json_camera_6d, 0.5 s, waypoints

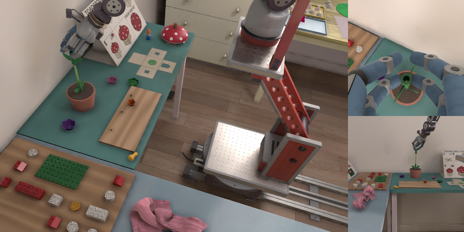R -383 -240 1016, -74 54 40, -22 -76 62, 9, tips 18 -12 146, 18 13 146, -18 14 147, -18 -14 147. Camera 938, 8 -65 -76
{"arm": {"position": [-0.383, -0.240, 1.016], "rotation": [-0.639, -0.367, -0.676, -0.219, -0.756, 0.617], "gripper": 0.009, "thumb": [0.018, -0.012, 0.146], "index": [0.018, 0.013, 0.146], "middle": [-0.018, 0.014, 0.147], "ring": [-0.018, -0.014, 0.147]}}

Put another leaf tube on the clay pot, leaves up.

{"arm": {"position": [-0.386, -0.215, 1.045], "rotation": [-0.639, -0.367, -0.676, -0.218, -0.756, 0.617], "gripper": 0.009, "thumb": [0.018, -0.012, 0.146], "index": [0.018, 0.013, 0.146], "middle": [-0.018, 0.011, 0.146], "ring": [-0.018, -0.011, 0.146]}}
